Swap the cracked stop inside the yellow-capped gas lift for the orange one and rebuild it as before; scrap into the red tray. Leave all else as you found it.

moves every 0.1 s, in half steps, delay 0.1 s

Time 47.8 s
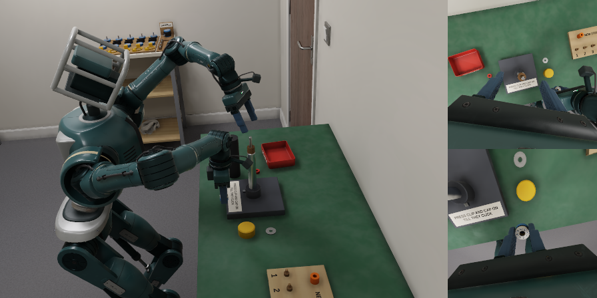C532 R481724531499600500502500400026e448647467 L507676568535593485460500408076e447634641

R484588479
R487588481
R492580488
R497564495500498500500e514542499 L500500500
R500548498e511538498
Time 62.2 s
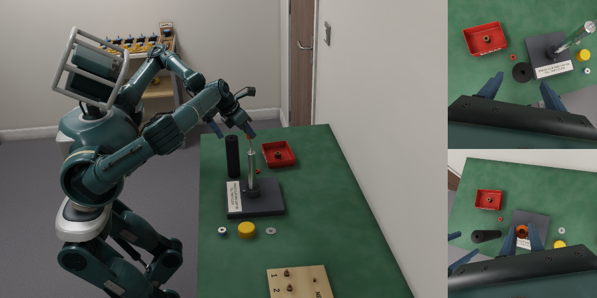C532 R507685570544587523545501411024e451635488 L486705612546586480460500408076e421654687

R499496504
R502502502
R502506500
R500508500
R500508500
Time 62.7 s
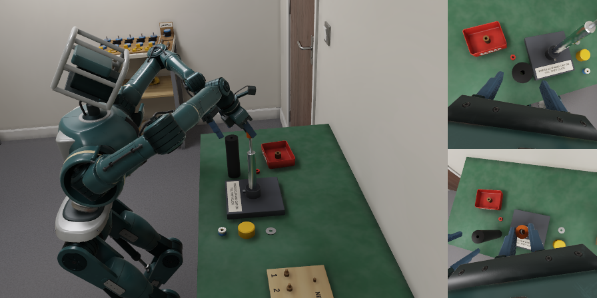C532 R507685570544587523545501410024e451635489 L486705612546586480460500408076e421654687

hold
R500506500
R500506502
hold
R500504502e495494503 L502502500
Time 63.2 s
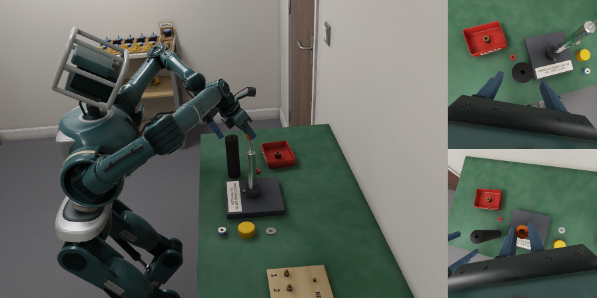C532 R507686570544587522544501410024e451636489 L486705612546586480460500408076e421654687

R500522502 L507516497
R500542500 L515532495
R500554500 L520542492
R500554500 L522546492
R500542500 L518542493
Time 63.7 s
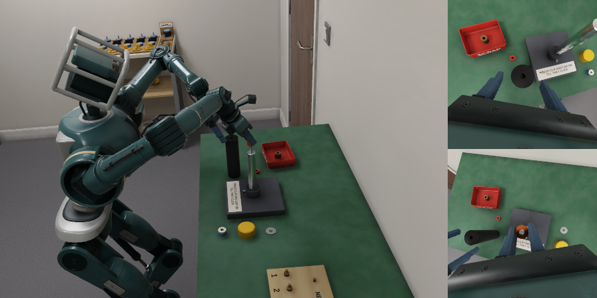C532 R507694570544587523544501410024e452637489 L489710611546586480460500408076e424655686

R500528500 L515534495e518502489
R500514500 L509518498
hold
R500502500 L500500500
hold
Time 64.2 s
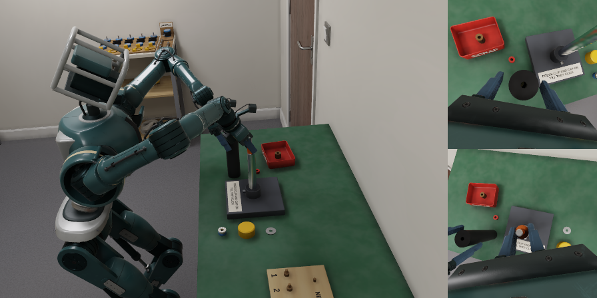C532 R507700570544587523544501410024e454639489 L492717609546586480460500408076e428656684

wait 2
R500502500500500500520 L500500500500500500460
L500500500500500500460
R500502500 L500500500500500500460
L500500500500500500460
L500500500500500500460
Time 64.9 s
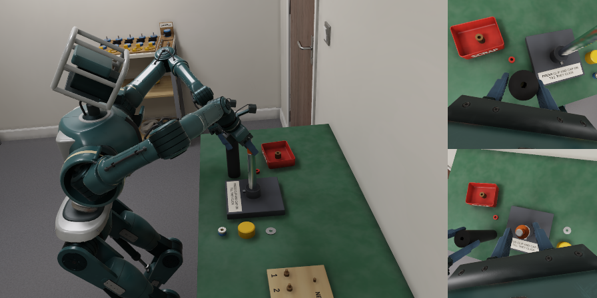C532 R507701570544587523544501410044e454639489 L492717609546586480460500408051e428656684

L500500500500500500490
L500500500500500500490
L500500500500500500490
R489492494 L500490500
R468480484 L500472500
R450472472499502504500 L502454502
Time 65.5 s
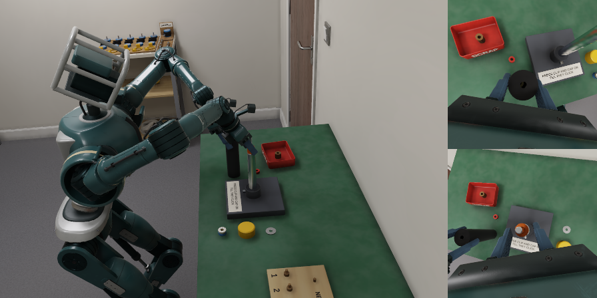C532 R505699569544587523544501410044e453639488 L492717609546587480460500408050e428656683

R443472457499508508500 L500450508500498498500
R449482448497514516500 L501460529500496498500
R459494439494518523500e477490469 L504478554500496500500
R465502436492522529500e481494472 L505492572500494500500
R467504435492524529500 L503500580500492500500
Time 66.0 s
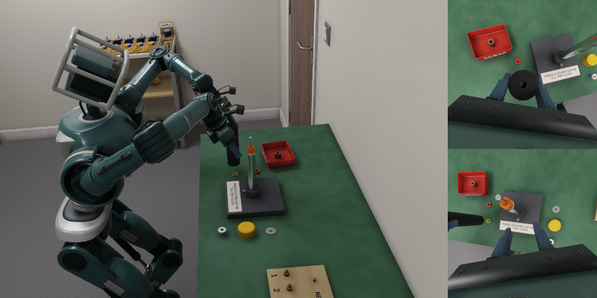C532 R492695556534593515534503406044e446635478 L492708618546587481462500407050e423656687

R467504435492524529500 L503502580500492498500
R466508433492524529500 L505500582500492498500
R466520433492524529500 L504504576500494500500
R466536434492522529500 L502512564500496500500
R469560439493520525500e495522471 L502526545500496500500
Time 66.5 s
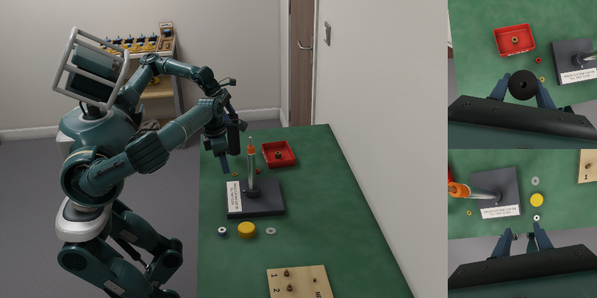C532 R483698538510599504512502401044e443636470 L493709639548586484468500405050e410665694

R476584453495514517500e501528476 L500536520e491510506
R484600466498508510500e510536479 L499534504e498502502
R490608478e517540487 L500526500
R493608484e520540494 L498516500
R492606488e522540500
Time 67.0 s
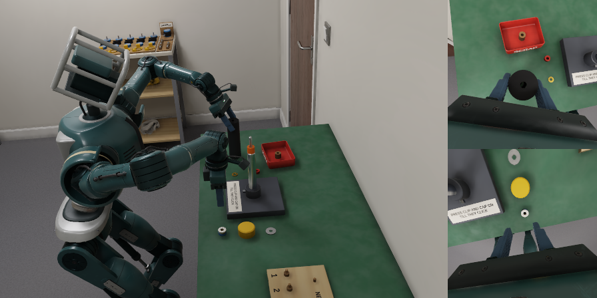C532 R479723528499600500502501400044e444645464 L494717643548586485469500405050e407668696

R496590491 L498502498
R497570495
R500544498e513532498
R500518500
hold
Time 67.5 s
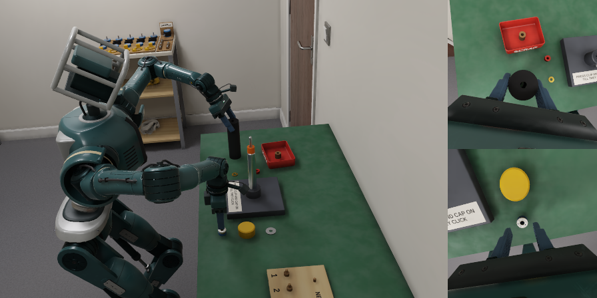C532 R478742526499600500502501400044e449655464 L494717643548586485469501405050e407668696

hold
R500500500
R500504500
R500516500
R502528500
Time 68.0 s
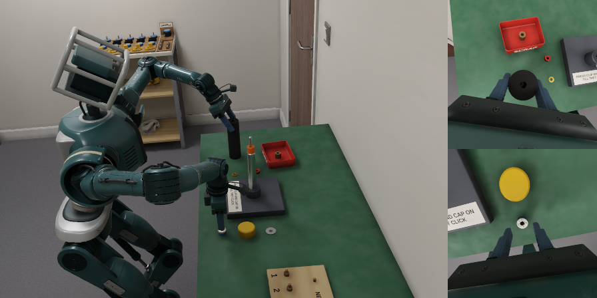C532 R478743526499600501502501400044e449656464 L494717643548586485469501405050e407668696

R502536500e511524504
R500538500e511536498
R500534500e509534498
R500526500
R500514500
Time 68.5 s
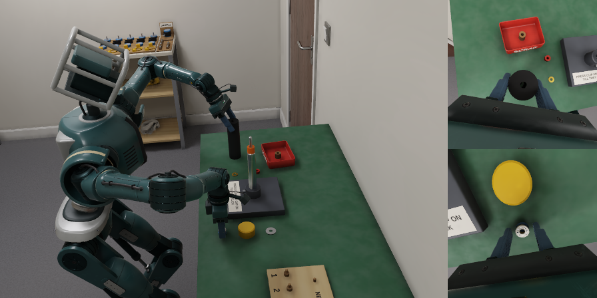C532 R478752526499600500502501400044e452662464 L494717643548586485469501405050e407668696

hold
R500500500
hold
R500500500500500500460 L500504500498500502526
R500500500500500500460 L500502500
R500500500500500500460 L502498500500500500500
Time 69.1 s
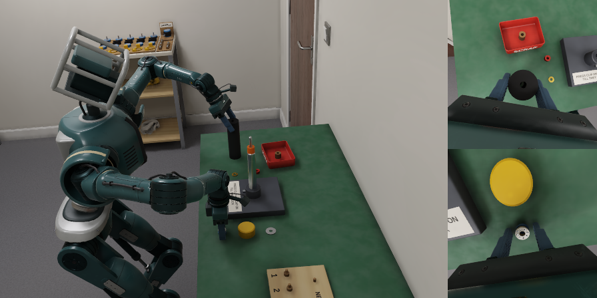C532 R478753526499600501502501400040e452664464 L493718643548586485469500405055e407668696

L500496500
hold
hold
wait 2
R500496500 L500496500
R500474500 L493476503
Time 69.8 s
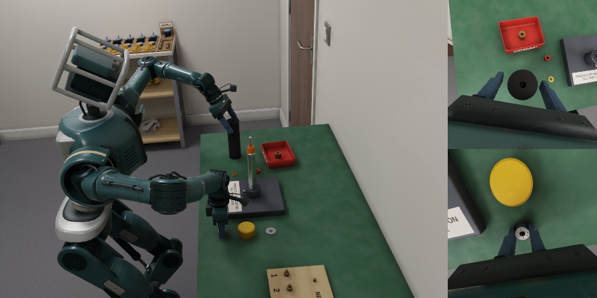C532 R478753526499600501502501400026e452663464 L493717643548586485469500405076e407668696

R502448502 L487452502500498502500
R503428507 L482446486500494508500
R506418509 L486454467503488517500
R512416514 L492476448505484525500
R516414521e495458517 L498494435505482529500e578432452
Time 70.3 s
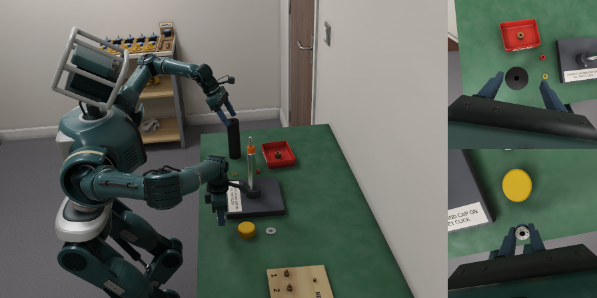C532 R478739527500600501502501400026e449658463 L490707640543589487474499404076e409664695

R516416523 L500506433504482531500
R516416523 L500506433504480531500
R516418523 L498506433504480531500
R516418523 L498510433505482529500
R516414525e497462528 L498530436503484527500
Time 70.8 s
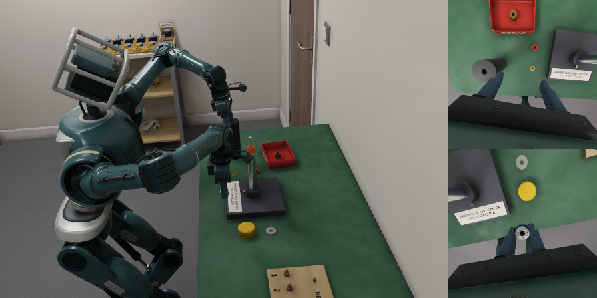C532 R483715533499600501502501400026e448648467 L490707622517598497492498400076e430649679

R516416525e496462532 L498558447504486523500
R521418530 L498584469501490514500e544518463
R526426535 L500600490e527530487
R532434547 L500606500e523540494
R538448558498500498500 L498602502
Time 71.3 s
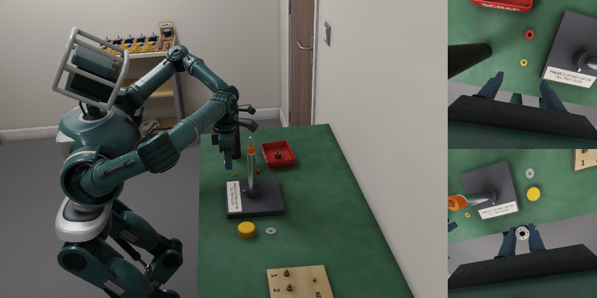C532 R488693541499600501503501400026e448639477 L490724611500600500503500400076e444652667

R542466567 L498582500
R546482570 L498558500
R549492574 L500530500
R548496572
R540498560
